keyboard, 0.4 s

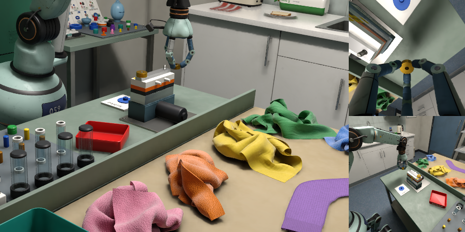R 33 433 1596, 0 100 -1, 44 1 90, 25, tips 0 -21 145, 19 10 146, -17 10 146. Base. Camera 570, 2 36 93, 100 -6 0

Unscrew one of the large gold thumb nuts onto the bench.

> d18 f60 w42 e49 x15
